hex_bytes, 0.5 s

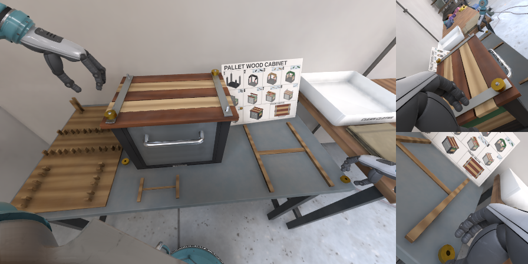R 584 526 243, 0 100 0, -9 0 100, 38, tips 15 20 125, 24 73 126, 6 74 125. L -305 221 364, 0 100 1, -94 0 -33, 38, tips 15 -20 124, 24 -73 125, 6 -73 125. Base. Head 20 49. Camera 562, 0 75 66, 100 0 0

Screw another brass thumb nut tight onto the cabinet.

80F7DB8C48008007E39A18008008008008008008008008008008008008008008009B4800800800800800800800800800800800800800800
